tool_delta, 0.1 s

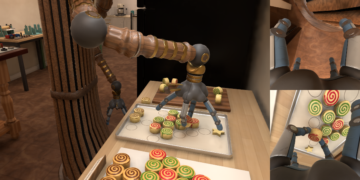R 220 483 852, -6 100 5, 50 -1 87, 45, tips 0 -33 179, 135 0 166, 0 32 179, -135 0 166. L -150 918 1644, -1 100 0, -63 0 -77, 195, tips 0 110 179, 110 0 179, 0 -110 179, -110 0 179. Base. Camera 1442, 0 38 93, 100 0 0

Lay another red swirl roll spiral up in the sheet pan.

R502477519498503524485t500504498i500500500m500496498r500500500 L500500500 B500500500
